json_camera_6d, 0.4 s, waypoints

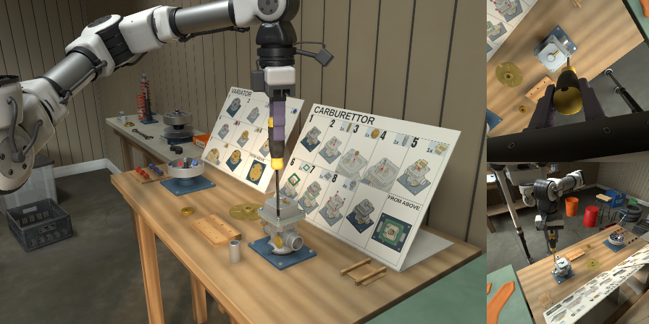R 64 -58 735, 4 95 32, 7 32 -94, 31. Base. Camera 462, -3 -95 -32
{"arm": {"position": [0.064, -0.058, 0.735], "rotation": [0.997, -0.055, 0.052, 0.067, 0.321, -0.945], "gripper": 0.031}, "base": [0.000, 0.000, 0.000]}

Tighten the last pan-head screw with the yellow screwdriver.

{"arm": {"position": [0.063, -0.058, 0.733], "rotation": [0.563, -0.290, 0.774, 0.825, 0.151, -0.544], "gripper": 0.022}, "base": [0.000, 0.000, 0.000]}
